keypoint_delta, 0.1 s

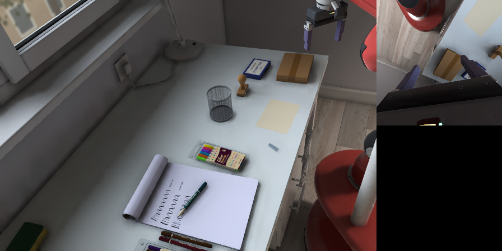R 347 603 966, -1 100 -1, -95 -1 -30, 101. Camera 770, -11 68 73, 99 16 0

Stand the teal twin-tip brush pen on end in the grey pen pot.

R468506470492504481497496501
